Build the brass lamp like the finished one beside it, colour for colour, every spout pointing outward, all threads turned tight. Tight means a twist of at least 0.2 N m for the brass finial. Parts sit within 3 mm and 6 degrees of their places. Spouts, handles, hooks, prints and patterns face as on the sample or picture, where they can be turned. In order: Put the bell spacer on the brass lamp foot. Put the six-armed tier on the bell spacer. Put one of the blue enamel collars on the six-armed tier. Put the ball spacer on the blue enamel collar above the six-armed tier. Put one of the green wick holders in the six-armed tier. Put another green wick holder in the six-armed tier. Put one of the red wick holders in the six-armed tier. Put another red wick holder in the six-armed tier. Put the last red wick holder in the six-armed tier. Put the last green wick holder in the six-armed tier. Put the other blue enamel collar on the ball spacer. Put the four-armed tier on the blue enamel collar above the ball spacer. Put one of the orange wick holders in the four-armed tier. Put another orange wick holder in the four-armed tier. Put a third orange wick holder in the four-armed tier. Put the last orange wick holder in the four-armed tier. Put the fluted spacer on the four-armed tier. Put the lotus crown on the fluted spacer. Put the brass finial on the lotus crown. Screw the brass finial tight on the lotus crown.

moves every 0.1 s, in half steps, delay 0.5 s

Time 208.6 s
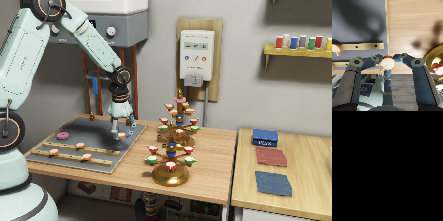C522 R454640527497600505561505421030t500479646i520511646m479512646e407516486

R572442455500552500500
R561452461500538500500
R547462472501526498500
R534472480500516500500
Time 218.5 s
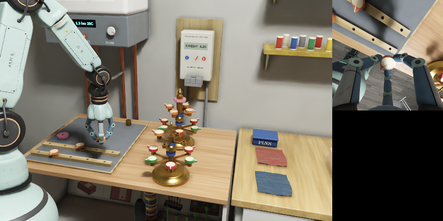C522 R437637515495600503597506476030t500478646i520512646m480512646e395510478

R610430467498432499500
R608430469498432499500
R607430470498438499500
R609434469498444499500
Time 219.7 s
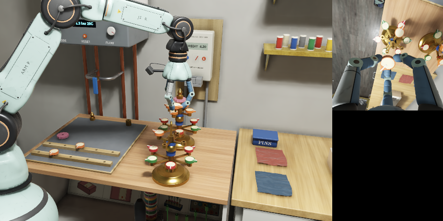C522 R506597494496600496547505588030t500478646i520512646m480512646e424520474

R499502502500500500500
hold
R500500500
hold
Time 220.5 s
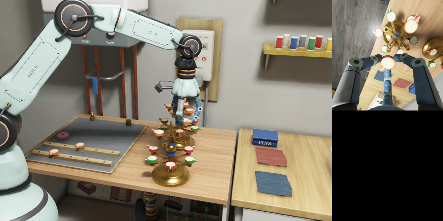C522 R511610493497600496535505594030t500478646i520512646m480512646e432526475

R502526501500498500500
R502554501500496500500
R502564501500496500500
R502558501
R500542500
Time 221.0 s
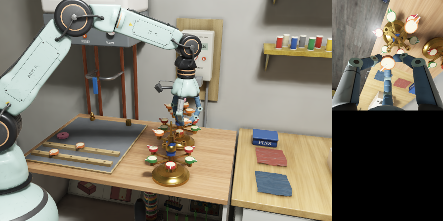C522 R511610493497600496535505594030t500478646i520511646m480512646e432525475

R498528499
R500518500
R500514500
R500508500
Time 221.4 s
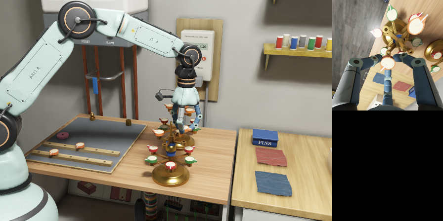C522 R511619493497600496533505594030t500478646i520511646m480512646e434528476

hold
hold
Rt500506498i492496497m508496497
Rt500501500i499500500m501500500
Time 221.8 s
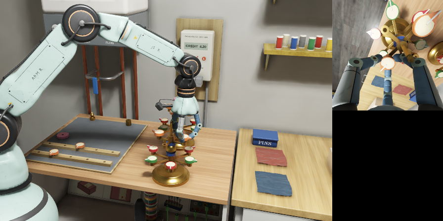C522 R511626493497600496533505594030t500478646i520511646m480512646e436529477

Rt500498500i502501500m498501500
Rt500496500i503502500m497502500
Ri503501500m497502500
Rt500497500i502501500m498501500
Rt500497500
Ri501501500m498500500
Rt500498500i501501500
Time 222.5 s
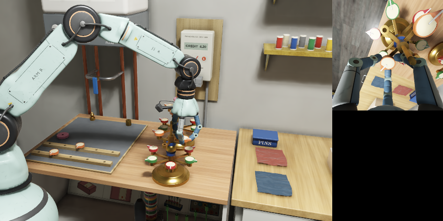C522 R511627493497600496533505594034t500476646i522512646m479513646e436530477

hold
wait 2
R500474500t500499500i501501500m499500500
R500444500
R497416501
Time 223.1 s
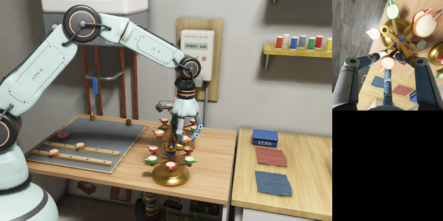C522 R511627493497600496533505594042t500471646i525514646m475515646e436530477

R492402506500502500500
R468416532500506500500
R442448561501510498500
R420488581501512498500
R413520585501512498500
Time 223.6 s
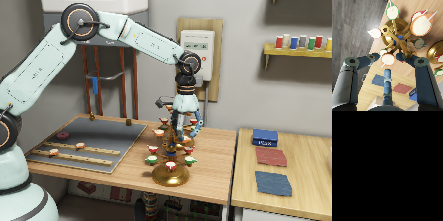C522 R512621493497600496533505594044t500470646i526515646m474515646e434528476

R411538578501514498500
R405542569501516498500
R397542562503518499500
R393542555503518499500
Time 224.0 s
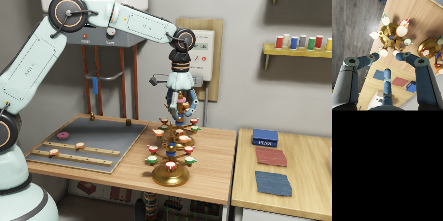C522 R505605499498600496537504593044t500470646i526515646m474515646e426522477

R390542545503520499500
R387542540503522499500
R386542538503522499500
R389542537503520499500
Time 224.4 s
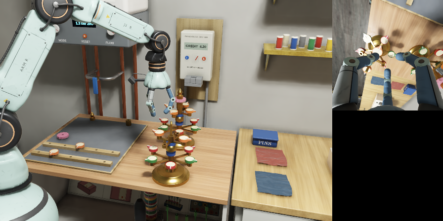C522 R485611516500600496547504588044t500470646i526515646m474515646e414517481

R387542536503520499500
R385542535503520499500
R385542535503518499500
R389542535503516499500
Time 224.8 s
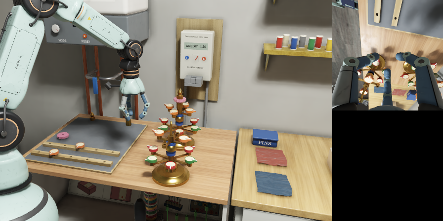C522 R462621526501600497560502580044t500470646i526515646m474515646e403513482

R394546534503514499500
R401552532502512501500
R420556526502508501500
R441556520502506501500
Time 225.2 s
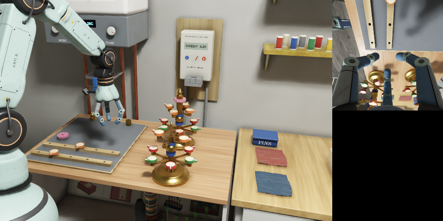C522 R437630534503600497571500570044t500470646i526515646m474515646e395512483

R462552513502506501500
R481544506502504501500
R493526502
hold
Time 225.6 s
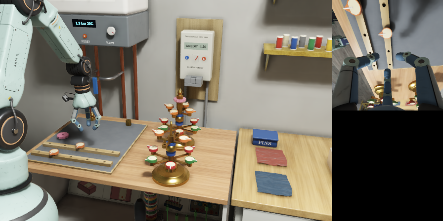C522 R414640541505600497578498562044t500470646i526515646m474515646e390513489

hold
hold
hold
hold
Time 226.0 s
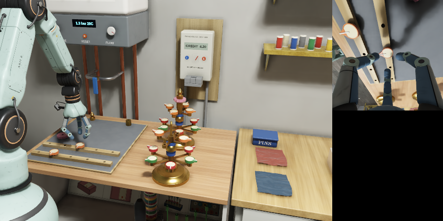C522 R405651544505600498581497559044t500470646i526515646m474515646e389518497

hold
R502516501500502500500
R502532501
R502536501500502500500
R503532499500502500500
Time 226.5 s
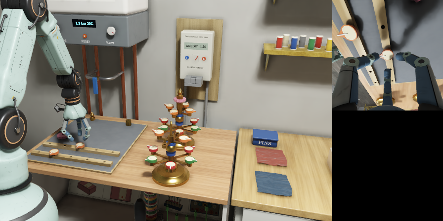C522 R405652544505600498581497559044t500470646i526515646m474515646e389518498

R503526499500502500500
R502520501
R500512500
hold
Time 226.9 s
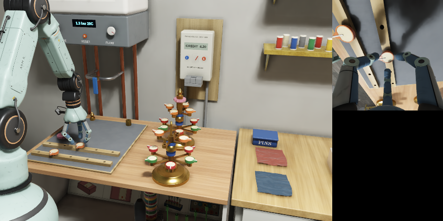C522 R405656544505600498581497558044t500470646i526515646m474515646e390520500

hold
hold
Rt500504500i497498500m504498500
hold
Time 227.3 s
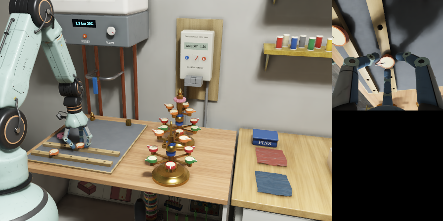C522 R406662544505600498582497557044t500470646i526515646m474515646e391523504

Rt500504500i497498500
Rt500504500i497498500m504498500
Rt500504500i497498500m504498500
Rt500504500i497498500
Rt500499500i500501500m501500500
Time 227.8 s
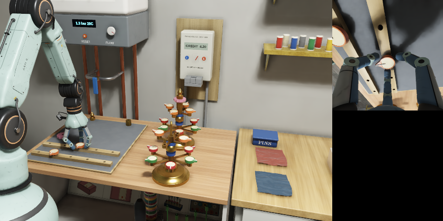C522 R405662544505600498582497557043t500470646i526515646m474514646e391523505

Rt500504498i494497497m506496497
Rt500509496i488493494m512493494
Rt500513495i484491493m516490492
hold
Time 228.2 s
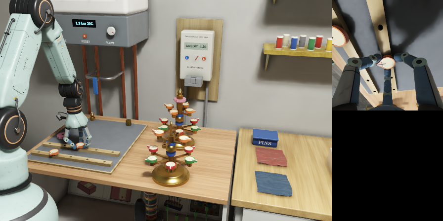C522 R405662544505600498582497557034t500476646i522513646m479512646e391523505

hold
hold
R503480499
R506460494
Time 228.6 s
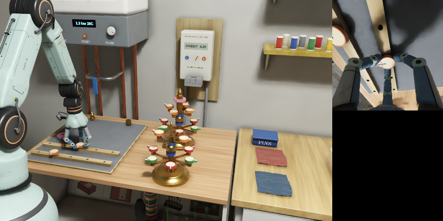C522 R405662544505600498582497557031t500477646i521512645m480511646e391523505

R527446475500502500500
R549444455500504500500
R569446439500506500500i486490493m513492494
R579448429500506500500
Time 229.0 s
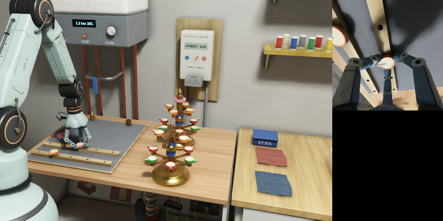C522 R405661544505600498582497557030t500477646i520512646m481511646e391523505

R584450425498506499500
R585454423498508499500i487489493m513493494
R587456424498510499500t500513495i487488493
R587454424498510499500
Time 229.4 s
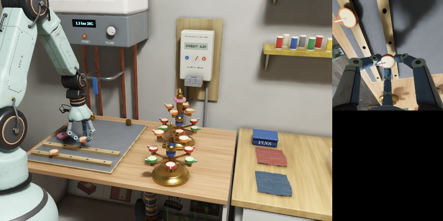C522 R413650537505600498583497556030t500477646i520513646m481510645e391517495

R589454422498510499500
R591454423498510499500i488487493
R592454427498510499500
R596454433499510497500
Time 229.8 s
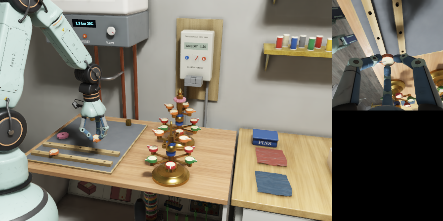C522 R431639521504600499586497551027t500477646i519512646m484509645e393510481

R601454443497510497500
R608454450496508499500i488486493m510494495
R608456460498506499500
R603460469498506499500
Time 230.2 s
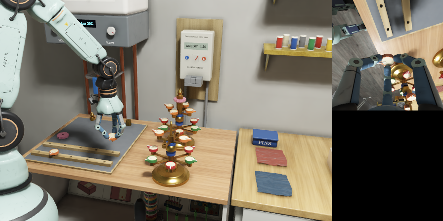C522 R450629505503600499589498545027t500477646i519512646m484509645e393508473

R594466479499506497500
R579472484499504497500
R561478489
R543484491498502499500t500509496i492489495m503498498
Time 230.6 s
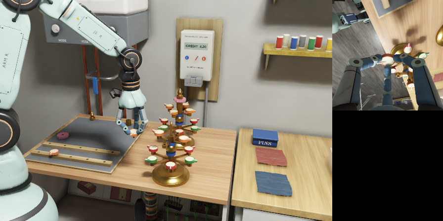C522 R471619493503600498592498539027t500477646i520512646m484509645e399509471

R523492495m503498499
R509498499t500510496
hold
hold
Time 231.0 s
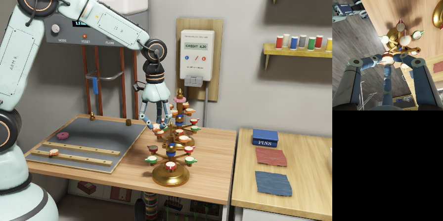C522 R490612489504600498593497536027t500477646i520511646m484509645e410512472

hold
hold
hold
R500524500489500488500
